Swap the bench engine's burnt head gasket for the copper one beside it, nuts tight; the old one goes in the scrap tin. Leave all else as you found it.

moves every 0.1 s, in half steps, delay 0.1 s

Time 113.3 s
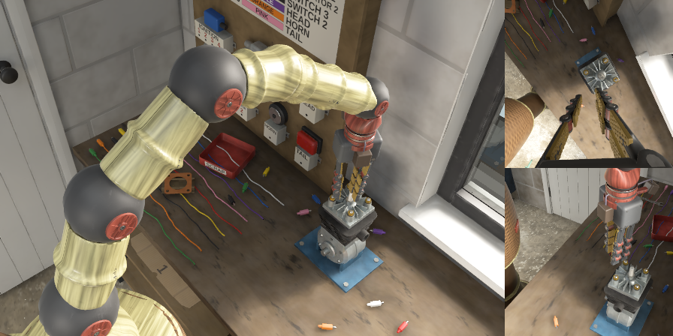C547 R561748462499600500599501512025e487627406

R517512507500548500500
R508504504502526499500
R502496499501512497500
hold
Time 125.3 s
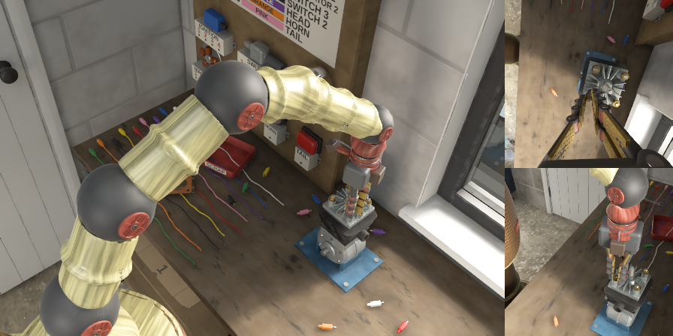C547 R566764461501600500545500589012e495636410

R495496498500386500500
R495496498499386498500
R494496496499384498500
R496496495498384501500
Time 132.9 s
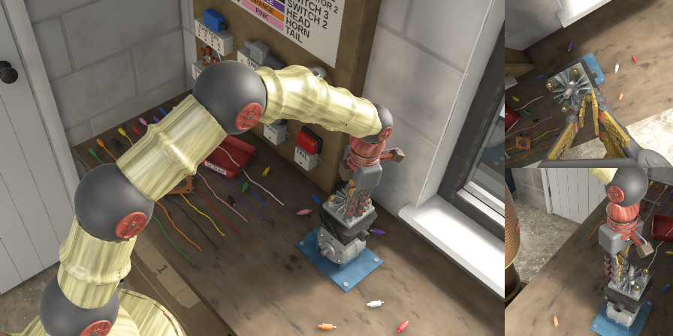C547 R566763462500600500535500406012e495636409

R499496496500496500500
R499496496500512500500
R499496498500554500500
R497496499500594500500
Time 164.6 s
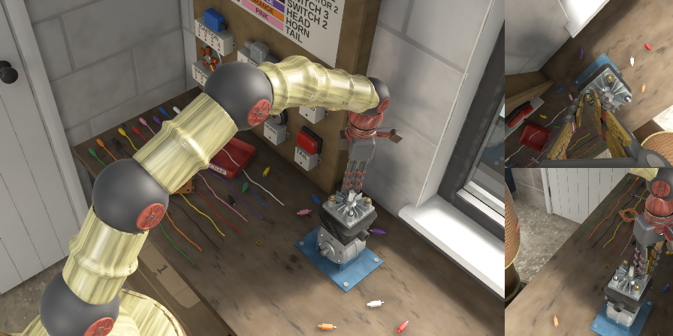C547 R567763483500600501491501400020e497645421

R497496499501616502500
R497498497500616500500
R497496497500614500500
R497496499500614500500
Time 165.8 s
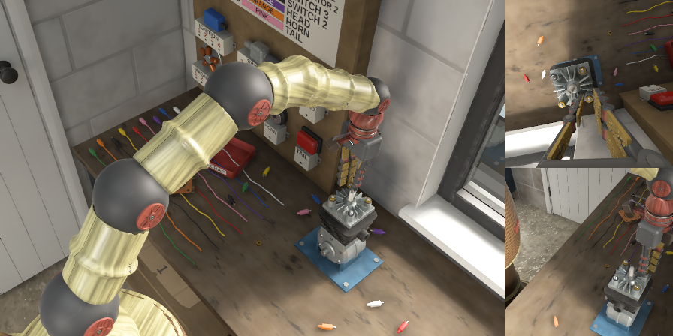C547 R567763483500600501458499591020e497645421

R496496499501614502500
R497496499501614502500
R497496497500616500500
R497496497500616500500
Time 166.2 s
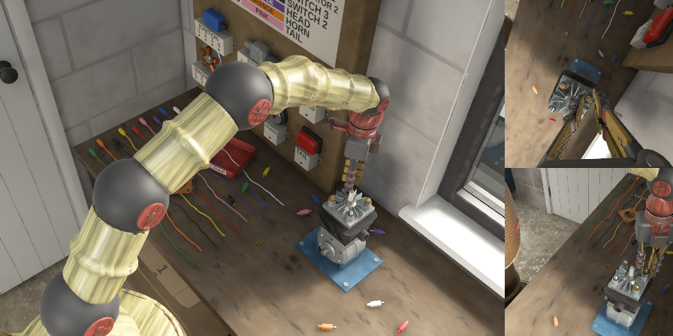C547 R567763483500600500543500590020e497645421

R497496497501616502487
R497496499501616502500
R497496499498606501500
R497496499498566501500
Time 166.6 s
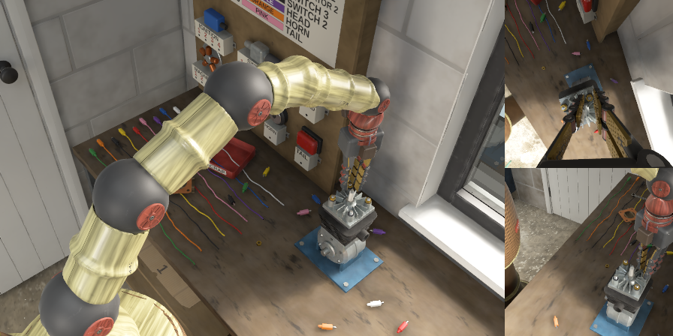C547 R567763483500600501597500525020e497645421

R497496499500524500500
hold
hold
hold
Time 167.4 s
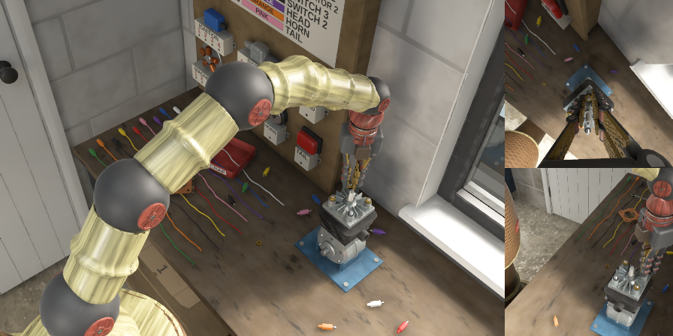C547 R568763483500600500599500510012e497645421

R495496498500384500500
R495494498500384500500
R495494498500384500500
R495496498499384498500
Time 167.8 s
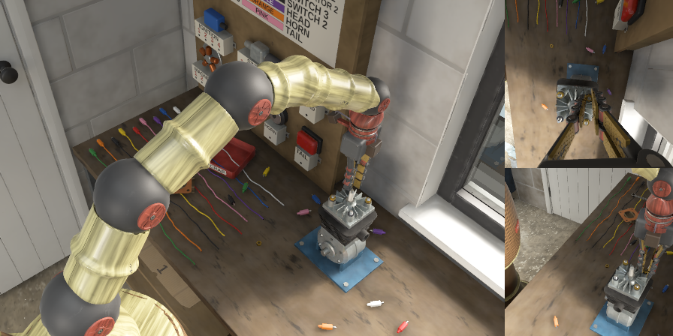C547 R568763483500600501548499588012e497645421

R493496498499384498500
R492496496500384500500
R494496496498384501500
R494496496498384501500
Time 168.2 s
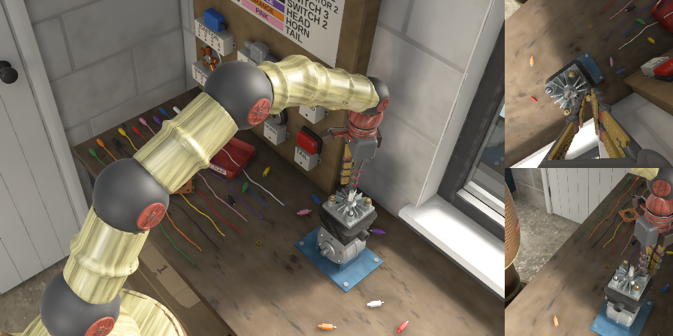C547 R568763483501600501474499597012e497644421

R494496496500384500500
R494496496500384500500
R494496496499382498500
R494496496499382498500
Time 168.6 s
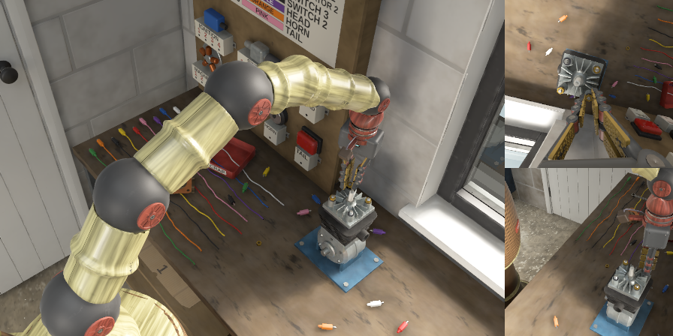C547 R568763484500600501409500543012e497644421

R494496496499384498500
R496496495497384499500
R496496495497384499500
R496496495499384498500
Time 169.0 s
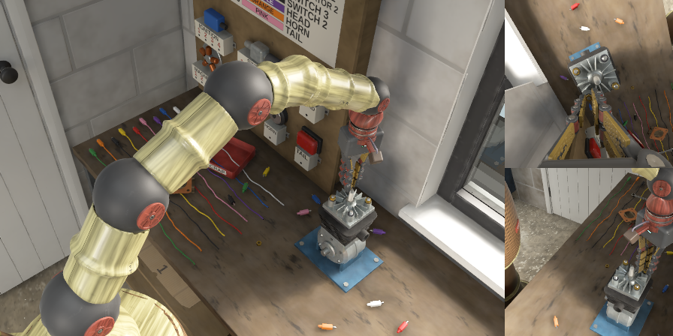C547 R568763484500600501409500458012e497645421

R496496495499384498500
R496496495499384498500
R496496495499384498500
R496496495500384500500
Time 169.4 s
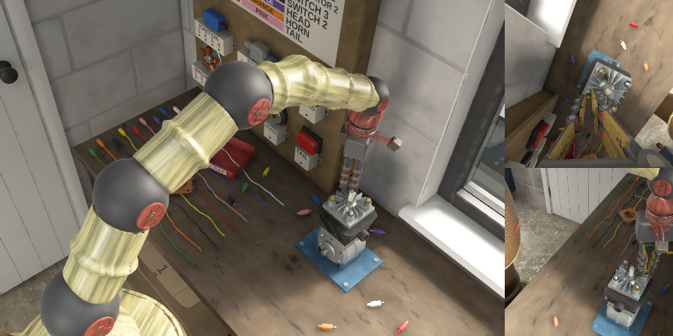C547 R567763484500600500474500403012e497645421

R497496497500390500510
R497496497499430498508
R497496497499472498500
R497496497500494500500
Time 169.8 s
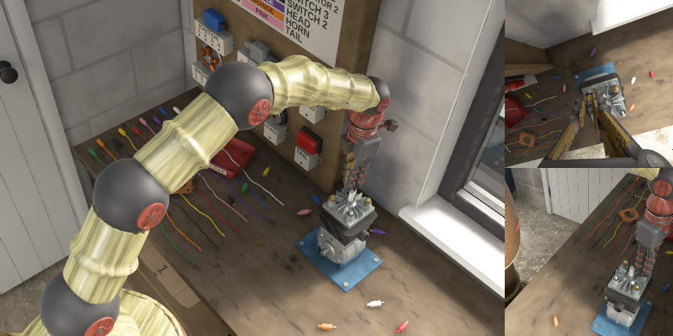C547 R567763483500600500547500412012e497645421

R497496497500510500500
R499494498500552500500
R497496499500594500500
R497496499501612502500
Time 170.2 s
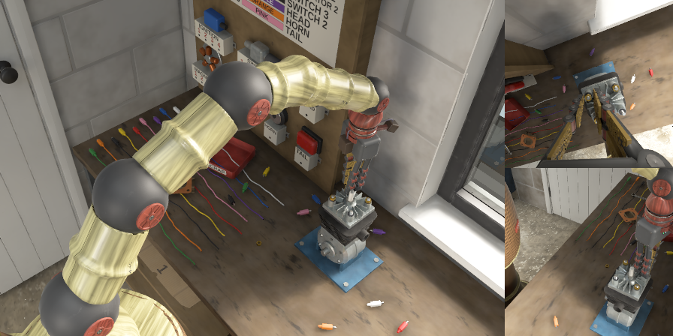C547 R567763483500600500523500403020e497645421

R497496499501616502500
R497496499500616500500
R497496499500614500500
R497496499498614501500
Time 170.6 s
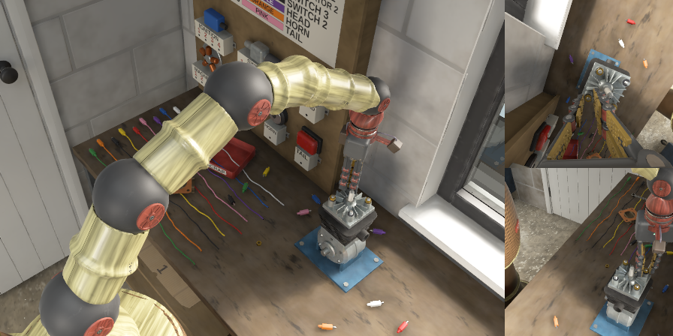C547 R567763483500600500449500414020e497645421

R497494499499616503500
R497496499501616502500
R497496497500616500500
R497496497500616500500
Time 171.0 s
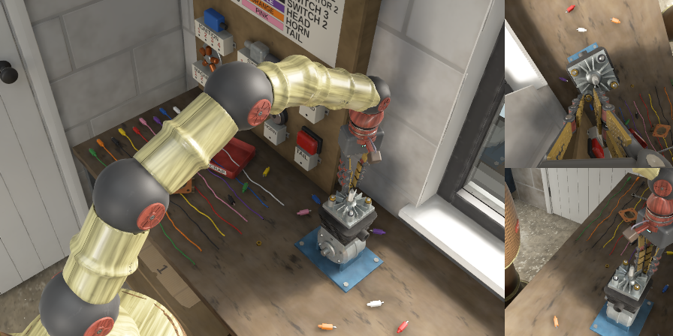C547 R568763483500600500401500483020e497645421

R497496499500614500500
R497496499501614502500
R497496499501616502500
R497496497499616503500
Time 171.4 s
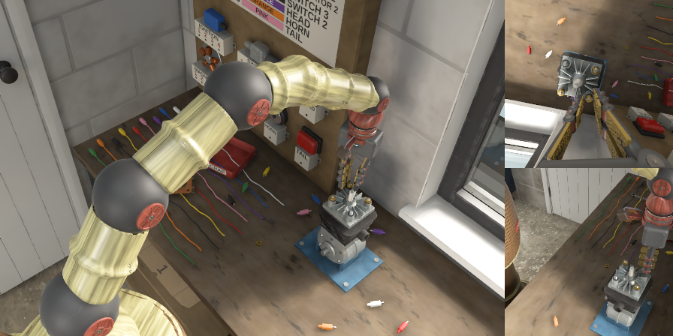C547 R567763483500600501431500573020e497645421

R497496497498616501500
R497496499500616500500
R496496499500614500500
R495496498501614502500
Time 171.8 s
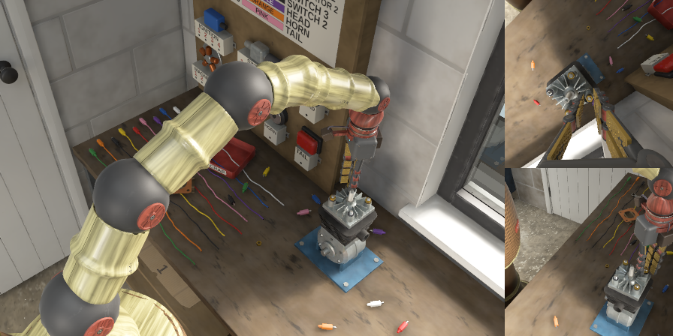C547 R568763483500600500501500600020e497645421

R497496499501616502500
R499496498500616500500
R497496499500614500487
R495496498500614500500
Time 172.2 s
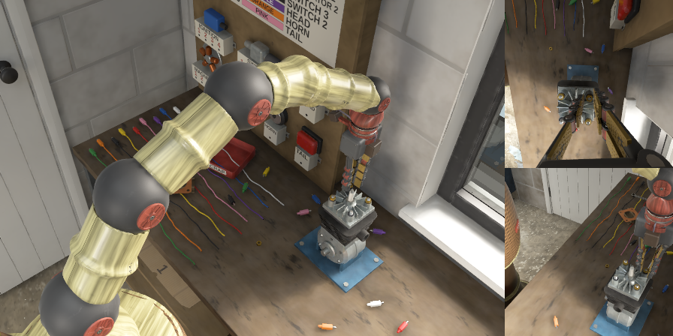C547 R568763483500600500577500564020e497645421

R495496498500608500500
R497496499500568500500
hold
hold
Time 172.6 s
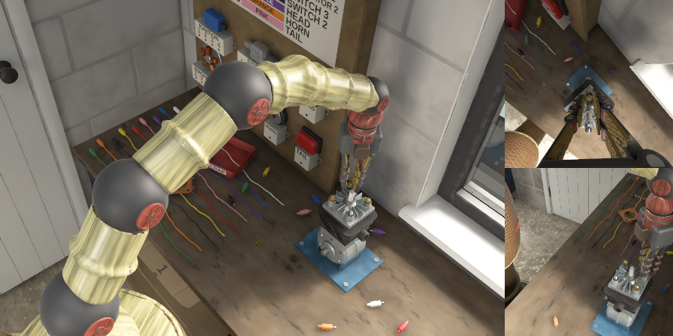C547 R568763483500600500600500496013e497645421

R495496498500500500500
hold
hold
R495496498500452500500
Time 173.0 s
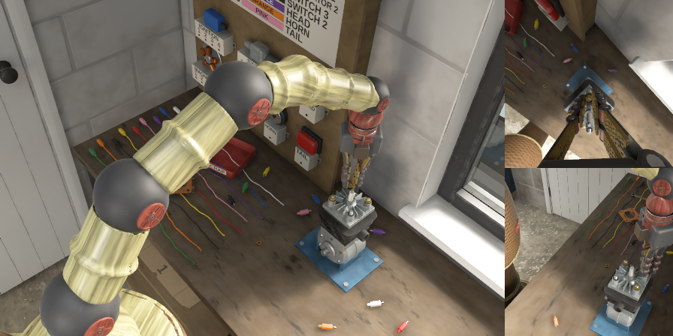C547 R568763483500600500600500495012e497644421

R495496498500402500500
R495496498500384500500
R495496498500384500500
R495496498500384500500
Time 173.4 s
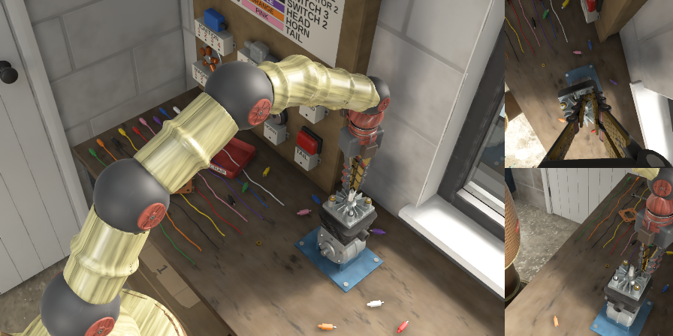C547 R568763483500600500587500550012e497644421

R495496498502382499500
R495496498502382499500
R495496498499384498500
R492496496499384498500
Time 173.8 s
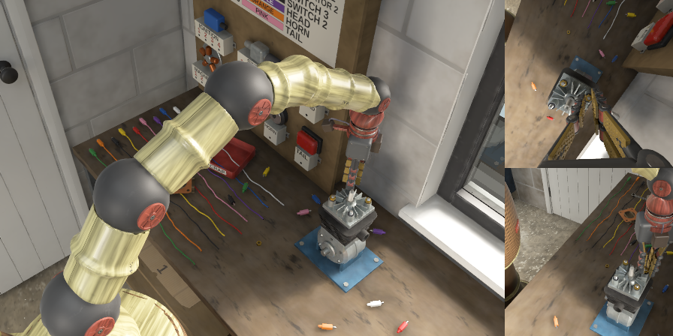C547 R568763483500600501517499598012e497644421

R492496496500382500500
R494496496498382501500
R494496496498384501500
R494496496500384500500
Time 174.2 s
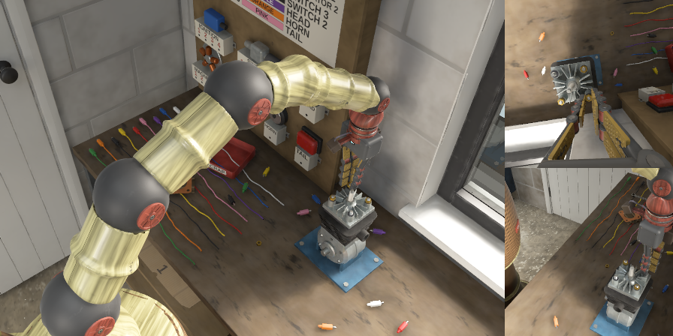C547 R568763484500600501436500577012e497644421

R494496496499382498500
R494496496499382498500
R494496496499384498500
R496496495499384498500
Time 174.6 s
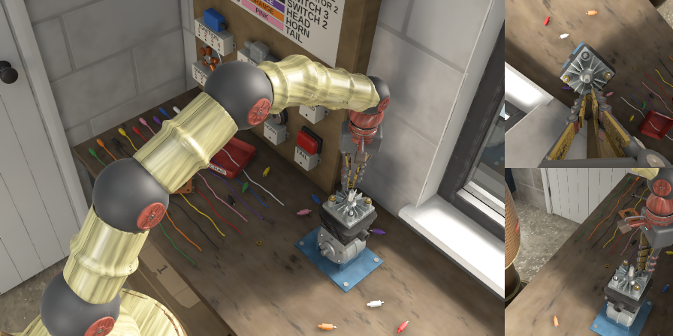C547 R568763484500600501400500500012e497644421

R496496495499382498500
R496496495499382498500
R496496495499384498500
R496496495499384498500
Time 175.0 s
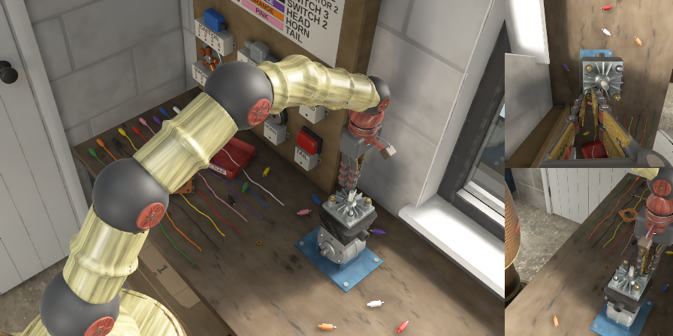C547 R567763484500600501436501423012e497644421

R496496495499382498500
R496496495499382498500
R497496497499390498510
R497496497499430498508
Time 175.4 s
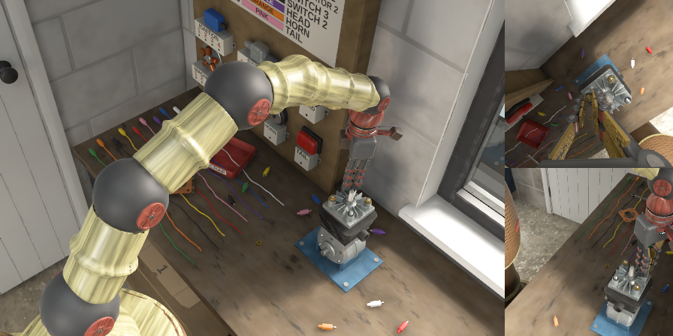C547 R567763483500600500517500402012e497645421

R497496497500472500500
R497496497500494500500
R497496497500510500500
R497496499500552500500
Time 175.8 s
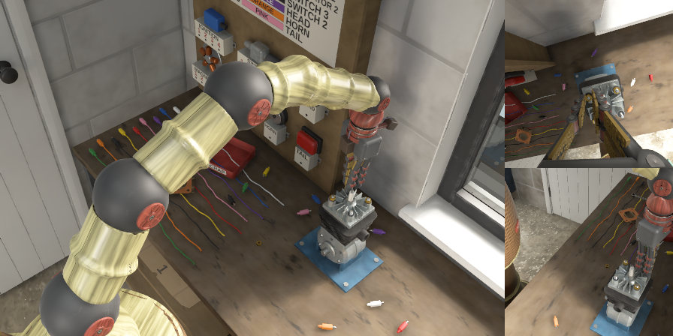C547 R567763483500600500547500412016e497645421

R497496499500594500500
R497496499500612500500
R497496499500614500500
R497496499501614502500
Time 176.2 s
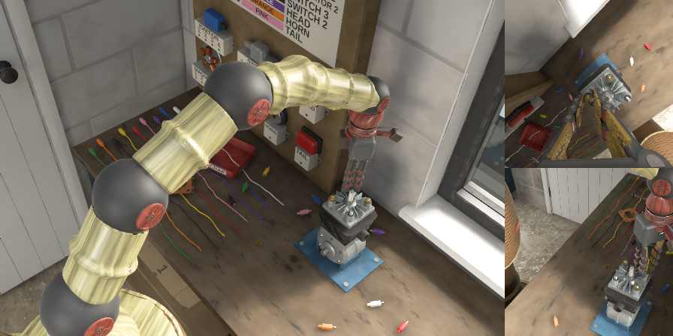C547 R567763483500600500480500402020e497644421

R497496499501616502500
R499496496498616501500
R497496497498616501500
R497496499501616502500
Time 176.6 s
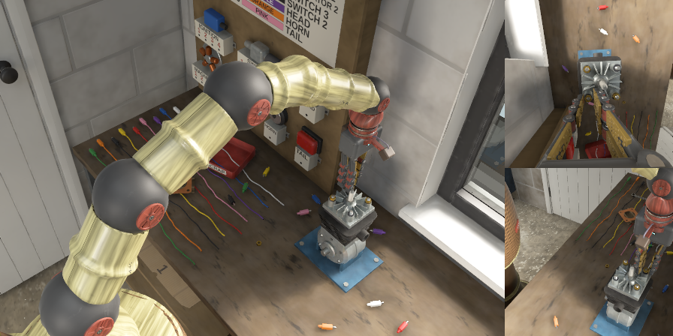C547 R567763483500600500418500443020e497645421

R497496499501614502500
R497496499500614500500
R497496499498616501500
R495496498501616502500
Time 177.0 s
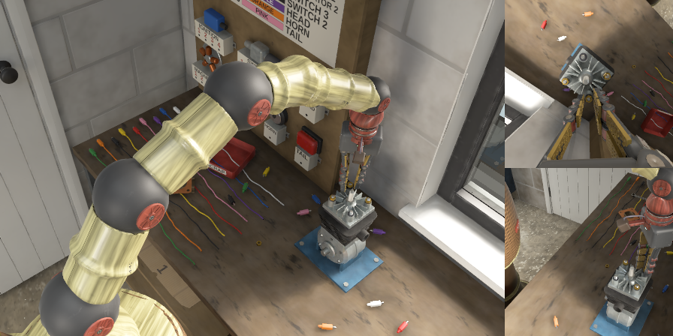C547 R568763483500600500404500526020e497645421

R497496499501614502500
R497496497500614500500
R497496499498616501500
R497496499501616502500
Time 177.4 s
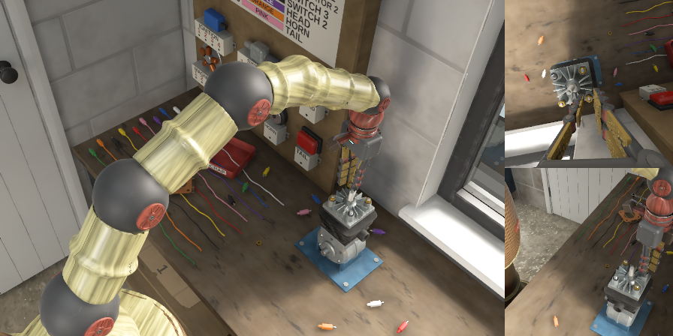C547 R568763483500600500458500591020e497644421

R497496499501616502500
R497496497500616500500
R497496497500614500500
R496496499501614502500
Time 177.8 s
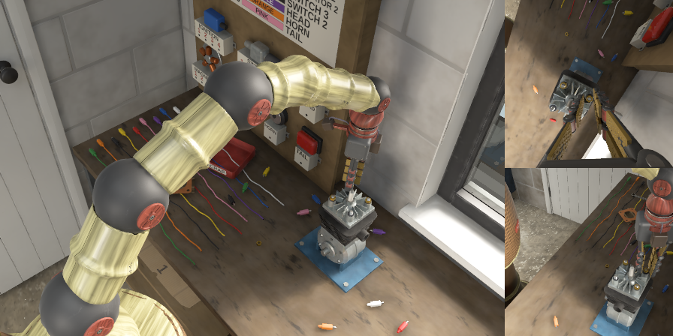C547 R568763483500600500543500590020e497645421

R497496499501616502487
R497496499498616501500
R497496497498606501500
R497496499500566500500
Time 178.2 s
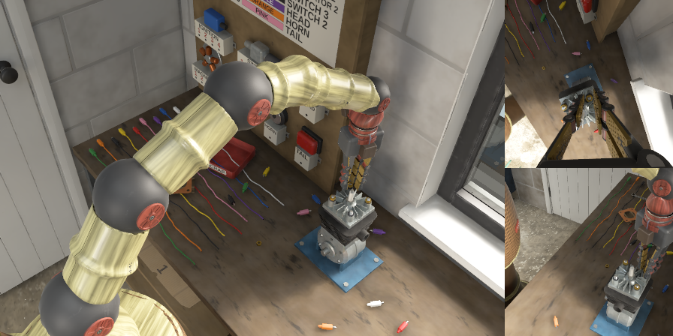C547 R567763483500600500597500525020e497645421

R497496499502524499500
hold
R497496497500500500500
hold
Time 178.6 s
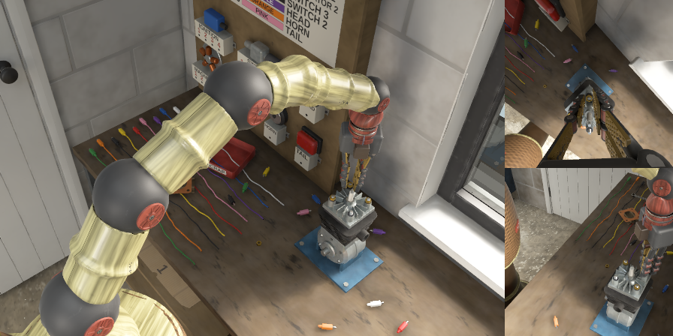C547 R568763483500600501600500496013e497645421

hold
R495494498500450500500
R495494498499402498500
R495494498499386498500
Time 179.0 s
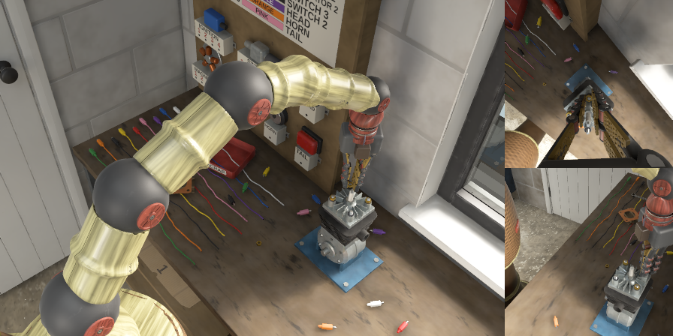C547 R568763483500600500600500510012e497645421

R495494498500384500500
R495494498500382500500
R495494498502382499500
R495494498500382500500
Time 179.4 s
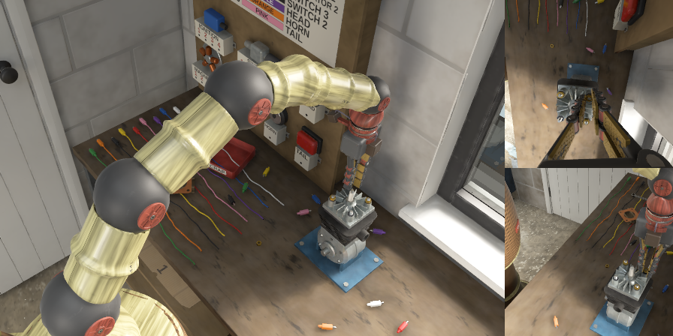C547 R568763483500600500557500582012e497644421

R495494498500382500500
R494494496500382500500
R494494496499384498500
R494494496499384498500
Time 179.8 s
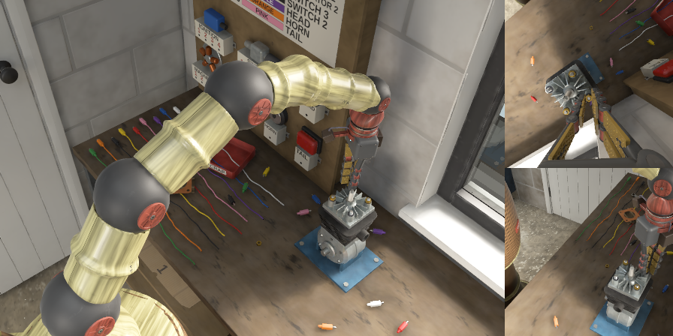C547 R568763483500600501472500596012e497644421

R494492496500382500500
R494492496498382501500
R494492496499382498500
R494492496499382498500
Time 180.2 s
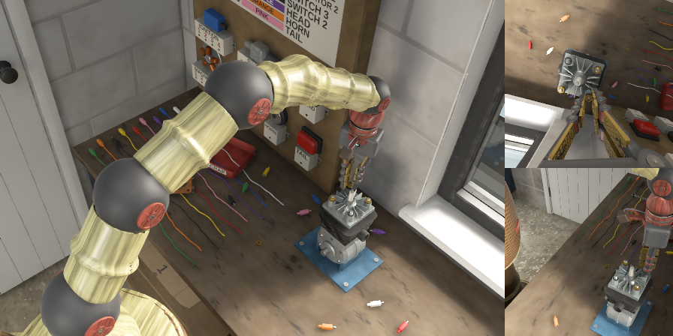C547 R568763484500600501408500540012e497644421

R494492496499382498500
R496492495497384499500
R496492495499384498500
R496492495499382498500
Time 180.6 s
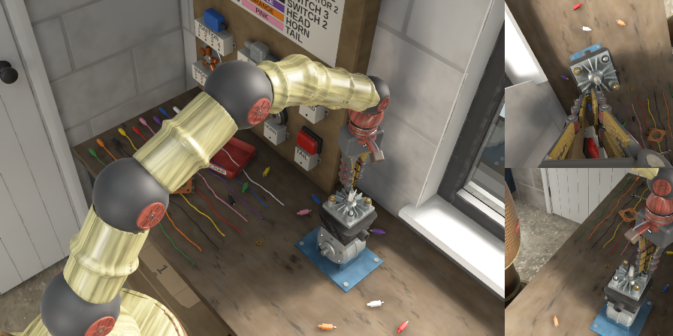C547 R568763484500600501411500455012e497644421

R496492495499382498500
R496492495499382498500
R496492495499390498500
R497492497499432498500
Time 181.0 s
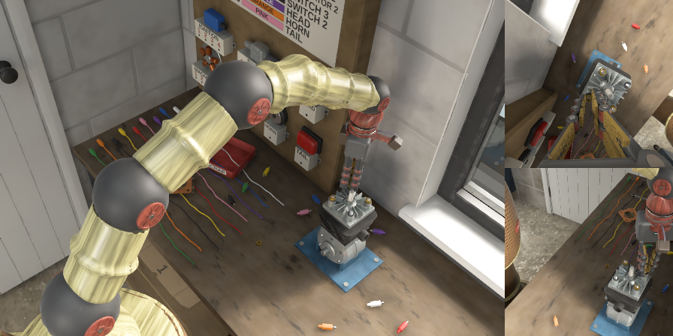C547 R567762483500600501488501401012e497644421

R497494497500476500500
hold
hold
R494476496
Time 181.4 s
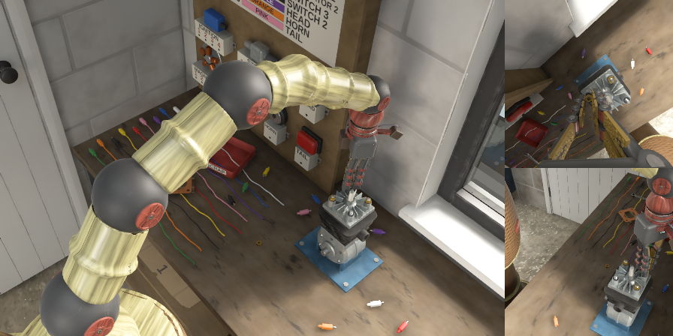C547 R567762483500600501508501400012e497644421

R485456494500504500500
R456454490500524500500
R425470486498550501500
R402502481498570501500
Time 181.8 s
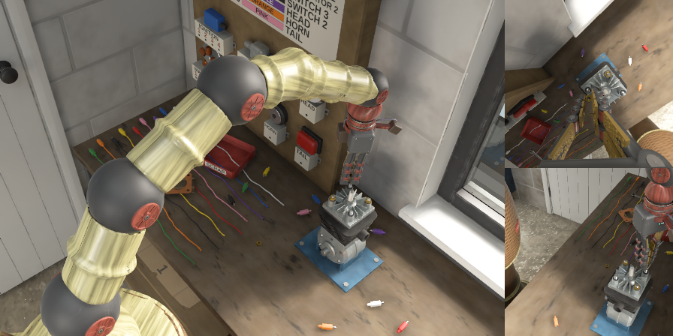C547 R564756482500600501500501400012e493639418

R392532480499580503500
R395560479499584503500
R407576481499586503500
R416590482501586502500
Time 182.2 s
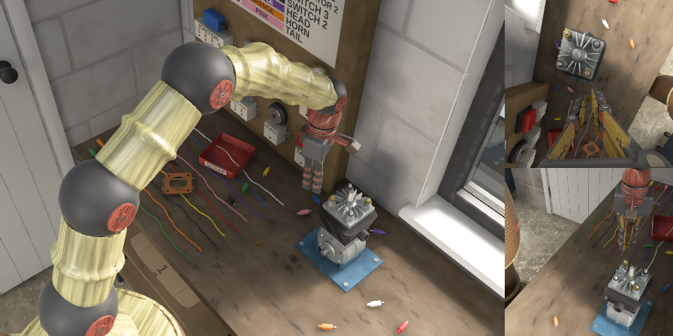C547 R541762479501600500446500416012e482632416

R423594484501586502500
R425598484501586502500
R425598484500584500500
R424598482500584500500
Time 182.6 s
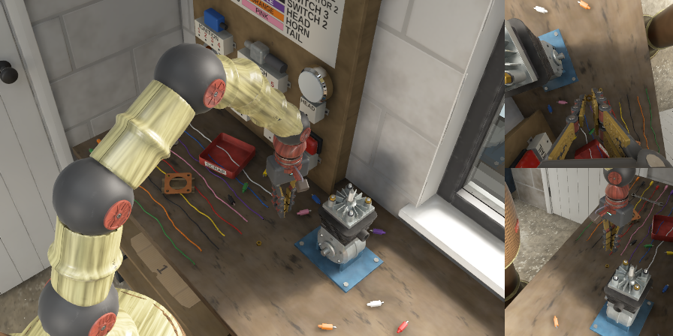C547 R524784476500600500406500466012e479637421

R425596484500586500500
R429594484501584502500
R436590486503576501500
R454572490502552499500
